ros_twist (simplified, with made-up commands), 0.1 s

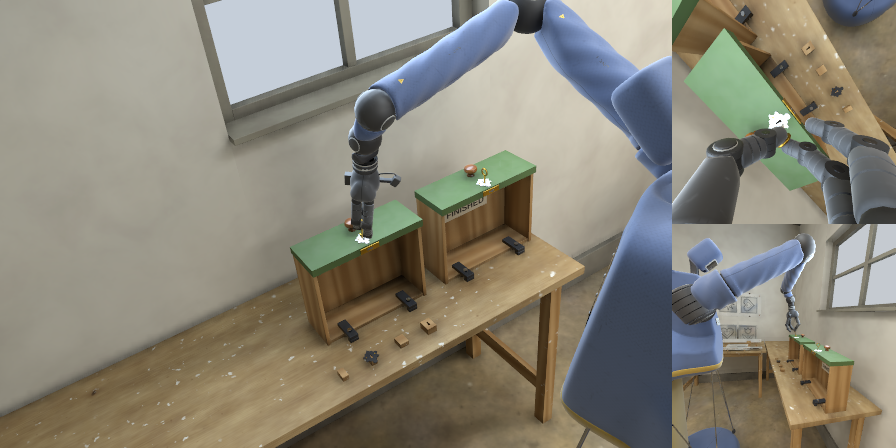R 763 89 355, 20 -3 -98, -56 82 -14, 7, tips 0 -7 175, 15 37 178, -15 7 175. Base. Camera -236 947 1268, 65 -50 -57, -68 -72 -15

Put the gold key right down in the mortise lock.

twist: {linear: {x: 0.007, y: -0.017, z: -0.010}, angular: {x: 0.00, y: 0.01, z: -0.04}}
gripper: {position: 0.000}
thumb: {thumb_x: 0.000, thumb_y: 0.000, thumb_z: 0.000}
index: {index_x: 0.000, index_y: 0.000, index_z: 0.000}
middle: {middle_x: 0.000, middle_y: 0.000, middle_z: 0.000}
cmd_vel: {linear: {x: 0.000, y: 0.000}, angular: {z: 0.00}}
